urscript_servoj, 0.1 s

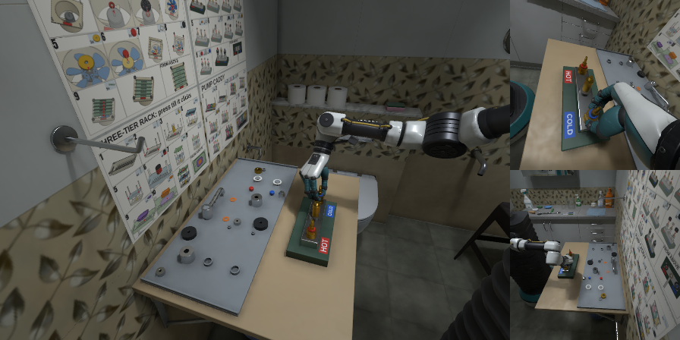R joints 28 40 58 74 -88 -60, 446 -442 90, -19 19 -96, 71 71 0, 19, tips 16 29 124, 24 63 125, 7 63 125, -10 43 56, -22 42 50. Torso joints 412. Base. Camera 582 246 638, 9 -83 -55, -100 -9 -3
servoj([0.4811, 0.6997, 1.0117, 1.2989, -1.5294, -1.0495])
rq_move(204)
set_thumb([0.016, 0.029, 0.124])
set_index([0.024, 0.063, 0.125])
set_middle([0.007, 0.063, 0.125])
set_ring([-0.010, 0.043, 0.056])
set_little([-0.022, 0.042, 0.050])
set_torso([0.412])
set_base([0.000, 0.000, 0.0000])

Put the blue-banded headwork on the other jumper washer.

servoj([0.4844, 0.6959, 1.0027, 1.2942, -1.5274, -1.0558])
rq_move(243)
set_thumb([0.018, 0.050, 0.117])
set_index([0.022, 0.054, 0.122])
set_middle([0.006, 0.052, 0.121])
set_ring([-0.011, 0.043, 0.056])
set_little([-0.021, 0.042, 0.050])
set_base([0.000, 0.000, -0.0003])
